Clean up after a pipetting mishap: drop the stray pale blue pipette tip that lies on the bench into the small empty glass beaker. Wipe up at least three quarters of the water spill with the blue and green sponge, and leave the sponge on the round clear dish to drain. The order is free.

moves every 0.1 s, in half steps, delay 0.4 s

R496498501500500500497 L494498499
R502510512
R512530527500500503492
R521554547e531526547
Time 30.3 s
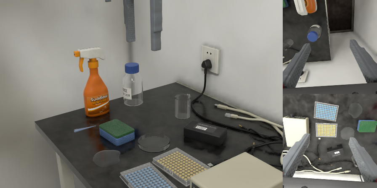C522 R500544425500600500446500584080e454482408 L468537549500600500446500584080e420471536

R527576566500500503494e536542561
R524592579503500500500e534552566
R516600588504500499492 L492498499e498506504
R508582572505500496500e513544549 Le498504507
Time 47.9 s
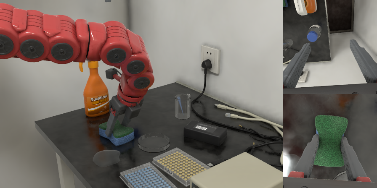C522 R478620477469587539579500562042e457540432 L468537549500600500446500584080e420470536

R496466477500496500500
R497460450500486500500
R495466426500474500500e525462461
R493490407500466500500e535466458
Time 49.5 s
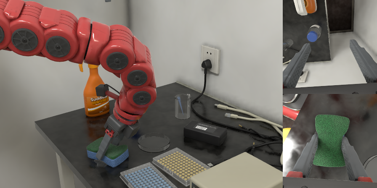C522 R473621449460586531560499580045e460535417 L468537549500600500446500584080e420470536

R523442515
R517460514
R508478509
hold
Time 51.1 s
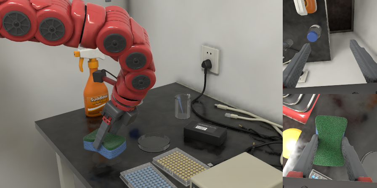C522 R473611446460587530560500580045e459526412 L468537549500600500446500584080e420470536

R580498546495582494500e491510502
R580496546498590494500
R581496544502592496500
R580500546507590499500
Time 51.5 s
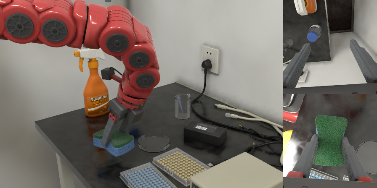C522 R480611450467588534574501568045e460527413 L468537549500600500446500584080e420470536

R577512543510580499500
R569526539510564499500
R547530528507542499500
R527526519
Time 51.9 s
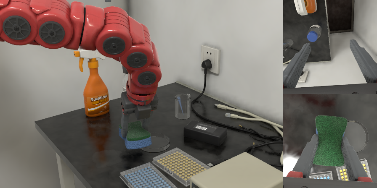C522 R494611458489589544597500524045e458528414 L468537549500600500446500584080e420470536

R511516507
hold
hold
hold
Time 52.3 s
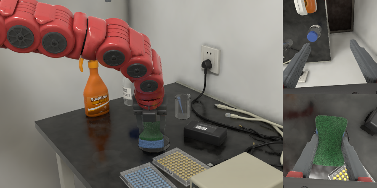C522 R505615464504587549599501489045e458533416 L468537549500600500446500584080e420470536

hold
R496498501500500500531
hold
hold
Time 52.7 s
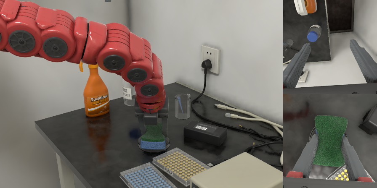C522 R506617464506587549599501488045e459535417 L468537549500600500446500584080e420470536

hold
hold
hold
R498486501
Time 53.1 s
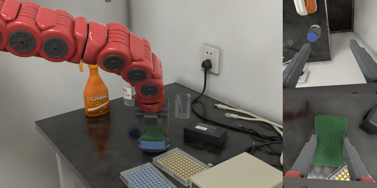C522 R506617464506587549599501488056e459535417 L468537549500600500446500584080e420470536

R498468501
R498444501500500500503
R497418500
R497402500500500500504
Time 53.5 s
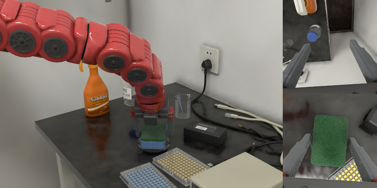C522 R506617464506587549599501488076e459535417 L468537549500600500446500584080e420470536

R496394501
R497400500
R496414501
R497438503e499478498
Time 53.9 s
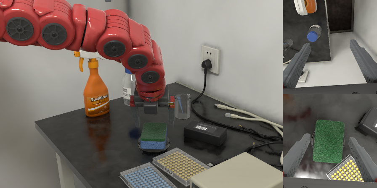C522 R506607464506587549599500487080e459529416 L468537549500600500446500584080e420470536

hold
hold
hold
hold
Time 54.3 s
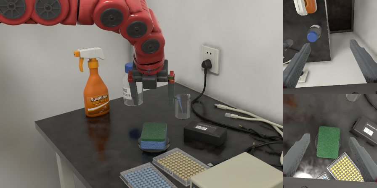C522 R506592464506587549599500487080e457518414 L468537549500600500446500584080e420470536

hold
hold
hold
hold
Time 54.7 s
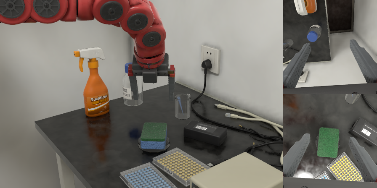C522 R506589464506587549599501487080e457517413 L468537549500600500446500584080e420470536

hold
hold
hold
hold
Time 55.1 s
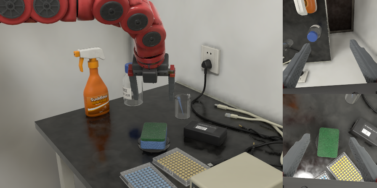C522 R506589464506587549599501487080e457517413 L468537549500600500446500584080e420470536

hold
hold
hold
hold
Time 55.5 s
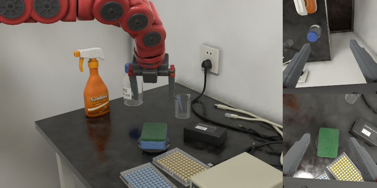C522 R506589464506587549599501488080e457517413 L468537549500600500446500584080e420470536

hold
hold
hold
hold
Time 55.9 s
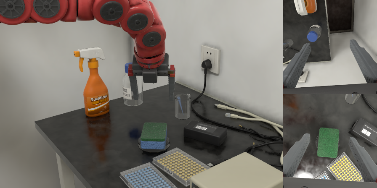C522 R506589464506587549599501488080e457517413 L468537549500600500446500584080e420470536

done
